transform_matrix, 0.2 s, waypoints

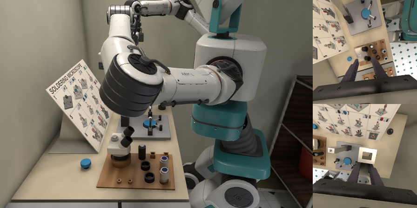R 451 -93 254, -1 0 -100, 35 -94 0, 32. L 331 260 238, 0 0 -100, -98 -18 0, 50. Base. Camera 50 805 535, 27 -86 -43, -95 -32 3
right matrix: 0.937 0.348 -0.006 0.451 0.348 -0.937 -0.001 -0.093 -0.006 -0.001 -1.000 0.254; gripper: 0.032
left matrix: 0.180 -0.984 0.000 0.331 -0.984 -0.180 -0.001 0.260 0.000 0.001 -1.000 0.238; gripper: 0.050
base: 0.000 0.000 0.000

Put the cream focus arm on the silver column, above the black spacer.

right matrix: 0.940 0.340 0.001 0.410 0.340 -0.940 -0.003 -0.001 0.000 0.003 -1.000 0.284; gripper: 0.000
left matrix: 0.172 -0.985 0.000 0.330 -0.985 -0.172 0.001 0.260 -0.001 0.000 -1.000 0.239
